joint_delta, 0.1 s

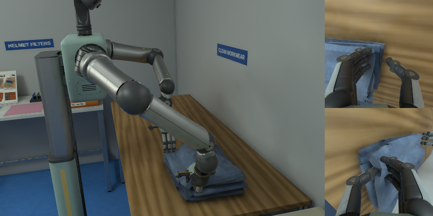R joints 68 73 -108 84 -41 37 16, 423 -392 882, 1 64 -77, 3 76 64, 8, tips 0 -6 141, 23 13 145, 0 20 147, -23 16 146. L joints 80 11 -114 101 -57 -13 85, 399 -38 879, -1 -16 -99, 3 99 -16, 39, tips 0 26 145, 23 -25 147, 0 -30 146, -23 -26 147. Torso joints 858. Base. Camera 100 -1385 1558, 19 93 -32, 97 -22 -5

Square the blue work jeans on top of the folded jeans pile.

R496502500498505501503492t500512493i500492497m500485495r500489496 L506509488510508500500502t500502500i500498500m500500500r500499500 T501 B500500500
